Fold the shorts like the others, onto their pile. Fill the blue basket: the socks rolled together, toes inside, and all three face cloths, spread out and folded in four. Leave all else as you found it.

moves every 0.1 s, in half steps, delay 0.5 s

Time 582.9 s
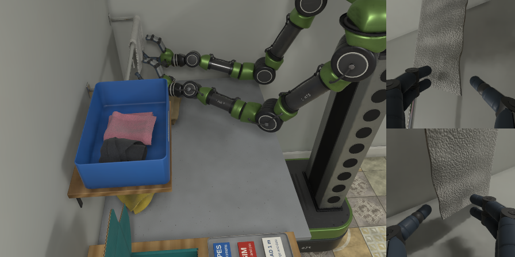C543 R441691597419443510558418502061t500460645i512539647m488539647e581718575 L444691547424448540442582497062t500540646i512462646m488461646e572708484

hold
hold
hold
hold
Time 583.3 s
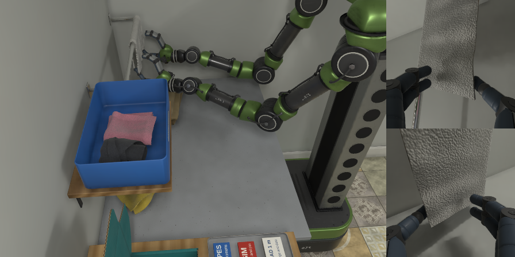C543 R441686597418443510557418502061t500460645i512539647m488539647e580718575 L443686547424448540443582497062t500540646i512462646m488461646e572708484

hold
hold
hold
hold
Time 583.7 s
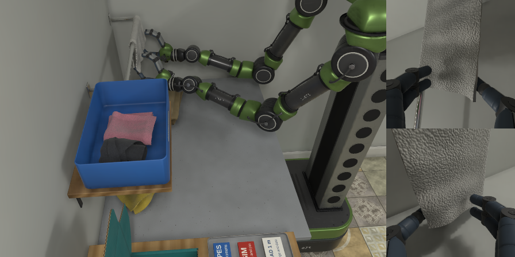C543 R441686597419443510558418502061t500460645i512539647m488539647e580718575 L443686547424448539443582497062t500540646i512462646m488461646e572708484

hold
hold
hold
hold
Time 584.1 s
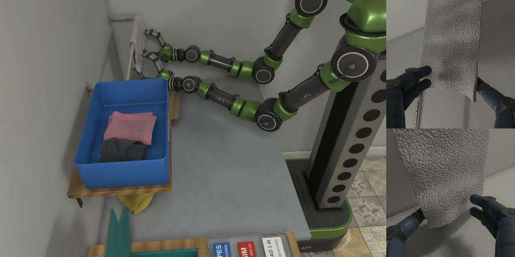C543 R441686597419443510558418502061t500460645i512539647m488539647e580718575 L443686547424448539443582497062t500540646i512462646m488461646e572708484

hold
R504498498t500502500i500498500m500498500 L504496498t500498500i500501500m500501500
Rt500507499i500495499m500495499 Lt500493499i500505500m500505500
R504500498t500505500i500495500 L504498498t500495500
R504502498t500505499i500496499m500496499 L504500498t500497500i500503500m500502500
R504504498t500512498i500490499m500490499 L504502498t500490498i500509499m500509499
R504504498t500504500i500495500m500496500 L504504498t500495500i500505500m500505500
R502504498t500503501i500496501m500496501 L502504498t500496500i500505500
R502502500t500505500i500496500m500496500 L502504498t500499500m500501500
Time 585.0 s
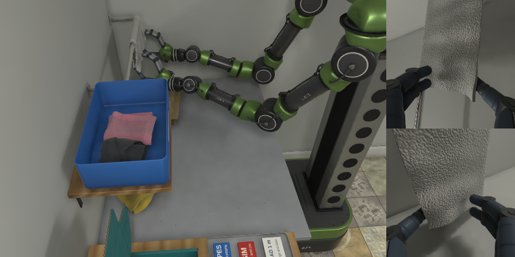C543 R441686597419443510558418502055t500464645i512536646m488536647e580718575 L444686547424448540443582497056t500536645i512464647m488463646e572708484

R502502500t500515496i500488498m500488498 L502504498t500490498i500507499m500507499
R502502500t500524491i500481494m500481494 L502504498t500496500i500504500m500504500
R504504498t500521492i500482495m500482495 L504504498t500497501i500504500m500504501
R504504498t500515495i500486496m500486496 L504504498t500498502i500504501m500503501
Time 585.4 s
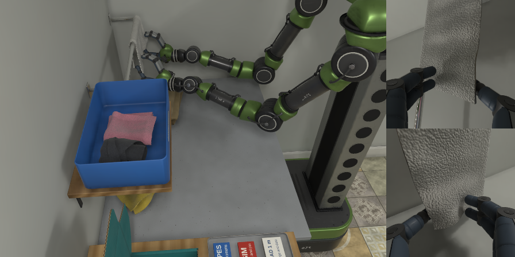C543 R441687597418443510557418502040t500472644i512529646m488529646e581718575 L444686547424448540443582497042t500529645i512470646m488470646e572708484

R504504498t500506500i500493499m500493499 Lt500497501m500504501
R502504498t500502502i500497501m500496501 L502502498t500496500i500504500m500505500
R500504498t500501502 L500504498t500495500i500505500m500505500
R498504498t500502501i500496500 L498504498t500495500i500505500m500505500
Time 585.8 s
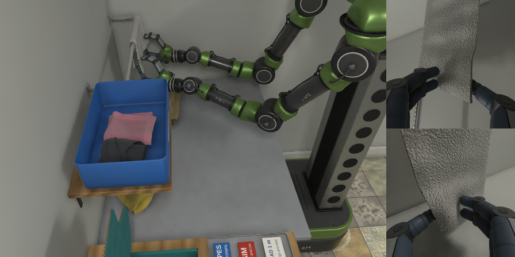C543 R441687597419443510558418502010t500489639i512515643m488516643e581718575 L444687547424448540443582497032t500524644i512475646m488474646e572708484

R498504498i500495499m500495499 L498506498t500495500i500505500m500505500
R498504498t500504499i500494498m500493498 L498506498t500495500i500505500m500505500
R498504498t500507497i500492497m500491497 L498506498t500495500i500505500m500505500
R498504498t500510496i500490496m500489496 L498504498t500495500i500505500m500505500
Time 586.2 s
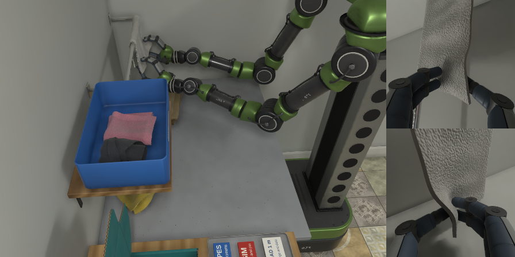C543 R441689597419443510558418502000t500495639i512510643m488510643e581718575 L444688547424448540443582497026t500521645i512479647m488478647e572708484

R498504498t500512494i500487495m500487495 L498504498t500495500i500505500m500505500
R498504498t500513493m500487494 L498504496t500495500i500505500m500506500
Rt500513493i500486494m500486494 Lt500495500i500505500m500506500
Lt500495500i500506500m500506500
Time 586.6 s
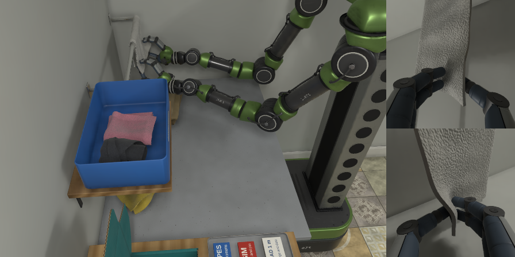C543 R441690597418443510557418502000t500495641i512510644m488510645e581718575 L443689547424448539443582497014t500515645i512485647m488484647e572708484

Rt500514493 Lt500495500i500506500m500506500
Lt500494499i500507499m500506499
Lt500498499i500508499m500508499
Ri500486494 Lt500488495i500510496m500510496
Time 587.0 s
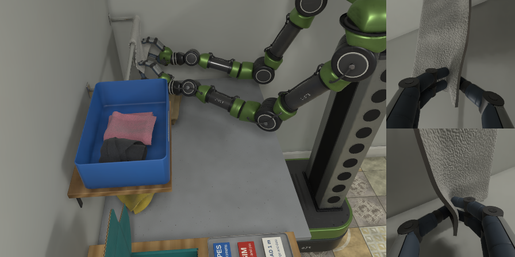C543 R440691597419443510558418502000t500496641i512509644m488509645e580718575 L443690547424448540443582497002t500509646i512490647m488490647e571708484

Lt500479489i500517491m500516492
Rm500486494 Lt500471483i500522487m500521488
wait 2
Rm500486493
hold
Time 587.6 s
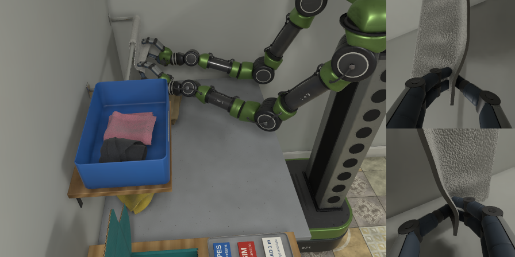C543 R440691597419443510558418502000t500496641i512508645m488508645e580718575 L442691547424448540443582497000t500508647i512494648m488495648e571708484

hold
R514494497500500498500 L514494499
R530488496500500496500 L530490498502500496500
R554482497502500494500 L552482497502500494500
R572474496502500492500 L570476496502498492500
R584472497502498492500 L582472497502498492500
R586470497502498492500 L584472497502498492500
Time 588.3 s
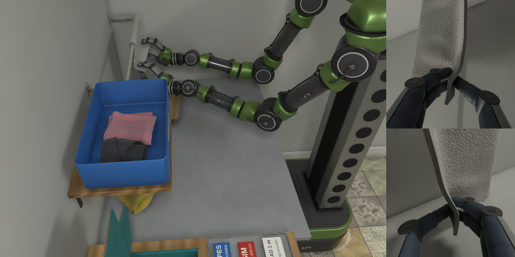C543 R440691597419443510558418502000t500496641i512508645m488508645e580718575 L442691547424448540443582497000t500507646i512494648m488495647e571708484

R574474497502498494500 L572476496502498492500
R558480496502500494500 L556480497502500494500
R536486496 L534486498
R518492497500500498500
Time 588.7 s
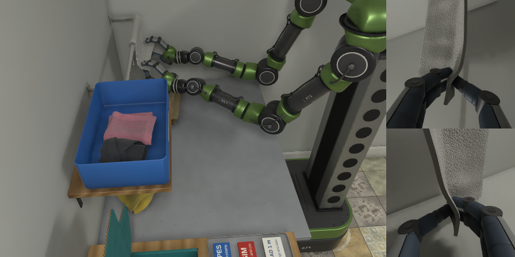C543 R448688596416446510554416502000t500496641i512508645m488508645e589721574 L450688547422451539445584497000t500507646i512494648m488495647e579712482

hold
hold
hold
hold
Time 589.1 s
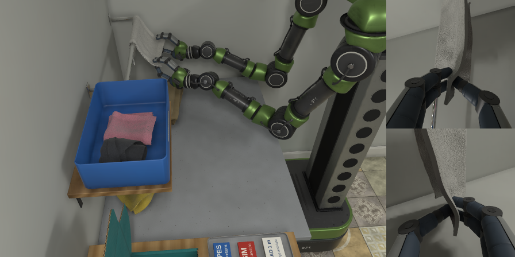C543 R459685596414450509551414502000t500496641i512508645m488508645e597723572 L461685546420454538449586498000t500507646i512494648m488495647e586716480

hold
R502494500 L502496498
R502488500e498490500 L502490498e498490500
R502476500e498478500 L502478498e498478500
R502464498e498464500 L502464498e500464500
R502452498e498454500 L504452498e498454500
R502440498e496448500 L504440498e498448502
